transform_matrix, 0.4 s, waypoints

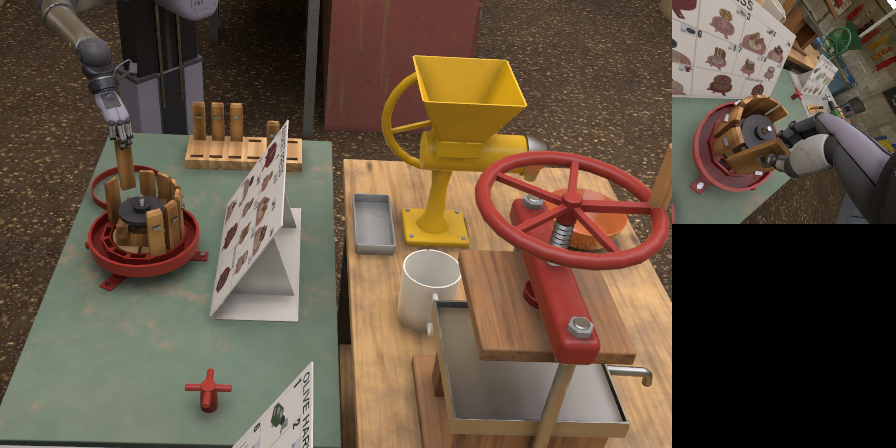R 485 -535 263, 0 0 -100, 96 -27 0, 9, tips 13 29 105, 20 51 105, 6 50 106, -8 34 52. Base. Camera 1844 -1363 1225, -52 61 -60, 73 68 6
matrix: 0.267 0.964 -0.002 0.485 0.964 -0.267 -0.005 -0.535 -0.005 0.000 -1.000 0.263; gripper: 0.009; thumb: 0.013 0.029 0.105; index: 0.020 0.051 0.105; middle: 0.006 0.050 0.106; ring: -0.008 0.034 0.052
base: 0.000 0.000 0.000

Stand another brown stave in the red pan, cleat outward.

matrix: 0.233 0.972 0.017 0.494 0.972 -0.233 -0.029 -0.537 -0.025 0.023 -0.999 0.214; gripper: 0.000; thumb: 0.014 0.033 0.103; index: 0.020 0.049 0.105; middle: 0.005 0.048 0.105
base: 0.000 0.000 -0.001
